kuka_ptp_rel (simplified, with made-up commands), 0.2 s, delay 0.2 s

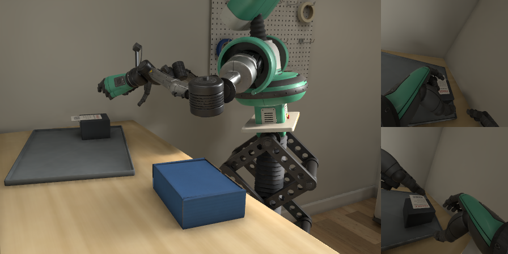R joints 65 9 -70 107 -2 -84 83, 525 135 154, 46 30 -83, 88 -7 46, 68, tips 15 5 125, 21 88 126, 4 88 125, -13 89 121, -27 91 109. L joints 20 79 -13 129 38 -43 125, 550 244 204, 56 -69 -45, -75 -65 7, 50, tips 15 -3 124, 16 -92 126, 6 -43 74, -10 -40 66, -21 -39 60. Torso joints 232. Base. Camera -205 1438 430, 33 -91 -26, -94 -35 1

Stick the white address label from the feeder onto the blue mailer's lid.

R: PTP_REL {A1 -0.01, A2 0.04, A3 0.00, A4 0.13, A5 -0.02, A6 -0.07, A7 0.01}
R: GRIP(67.6)
L: PTP_REL {A1 12.36, A2 -9.23, A3 -4.52, A4 -14.93, A5 7.65, A6 -9.89, A7 -12.54}
L: GRIP(22.5)
L: SET_thumb({thumb_x -0.1, thumb_y -5.6, thumb_z 0.0})
L: SET_index({index_x 0.0, index_y 8.2, index_z -0.1})
